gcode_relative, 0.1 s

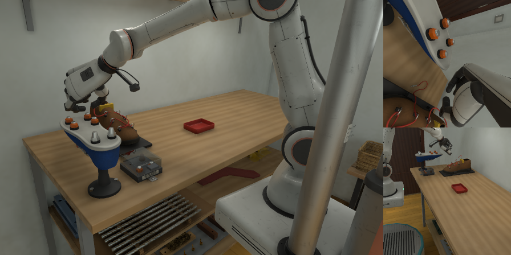R 658 378 152, 65 -18 -74, 8 98 -16, 4, tips 24 48 155, 25 86 157, 9 62 105, -14 57 94, -31 55 85. Base. Camera -253 597 445, 75 -55 -37, -58 -82 4

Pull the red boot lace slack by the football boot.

G91 G1 X2.6 Y4.7 Z-6.2 A-0.8 B3.1 C0.9 S4.2
